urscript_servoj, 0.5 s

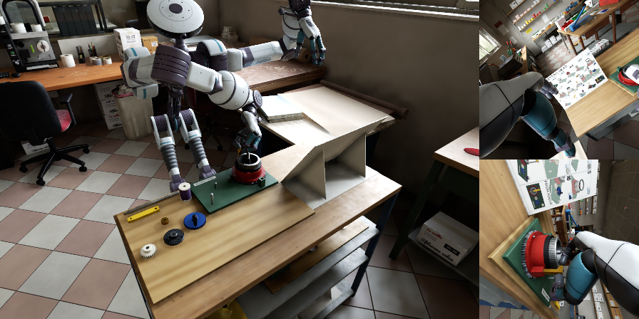R joints 139 -2 -116 113 66 -115 93, 598 63 118, 14 -74 -65, 99 5 15, 13, tips 25 35 133, 27 81 135, 9 55 84. L joints 123 94 -49 123 96 -95 30, 477 483 423, 0 0 -100, -100 0 0, 119, tips 21 14 152, 30 -130 154, 6 -130 154. Torso joints 396. Base. Camera 1467 -424 746, -72 41 -56, 49 87 0
servoj([2.4266, -0.0301, -2.0256, 1.9775, 1.1432, -2.0069, 1.6317]) # right
rq_move(228) # right
set_thumb([0.025, 0.035, 0.133]) # right
set_index([0.027, 0.081, 0.135]) # right
set_middle([0.009, 0.055, 0.084]) # right
servoj([2.1552, 1.6493, -0.8478, 2.1448, 1.6813, -1.6609, 0.5171]) # left
rq_move(0) # left
set_thumb([0.021, 0.014, 0.152]) # left
set_index([0.030, -0.130, 0.154]) # left
set_middle([0.006, -0.130, 0.154]) # left
set_torso([0.396])
set_base([0.000, 0.000, 0.0000])

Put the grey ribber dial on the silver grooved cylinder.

servoj([2.4304, -0.0612, -2.0137, 1.9508, 1.1628, -2.0108, 1.6287]) # right
rq_move(219) # right
set_thumb([0.024, 0.032, 0.133]) # right
set_index([0.025, 0.084, 0.135]) # right
set_middle([0.009, 0.054, 0.093]) # right
servoj([2.1535, 1.6536, -0.8505, 2.1451, 1.6820, -1.6563, 0.5142]) # left
set_torso([0.397])
set_base([0.000, 0.000, 0.0001])
